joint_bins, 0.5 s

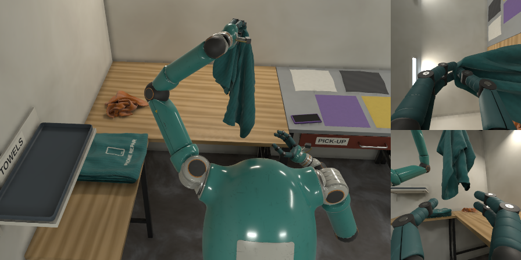R joints 24 27 1 111 141 -54 0, 443 -119 955, 26 83 49, 96 -29 0, 69, tips 0 -43 145, 12 42 147, -12 42 147. L joints 144 64 -37 101 69 -87 48, 481 80 1463, 90 -41 -13, -12 5 -99, 0, tips 0 8 146, 12 -6 148, -12 -7 147. Torso joints 387. Base. Camera -878 190 2074, 77 3 -63, 5 -100 0

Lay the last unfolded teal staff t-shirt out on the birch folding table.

90 77 101 170 85 182 87 124 128 132 128 128 121 128 128 121 128 128 128 128 128 128 128 128 0 128 128 128 128 128 128 128 128 128 128 128 128 128
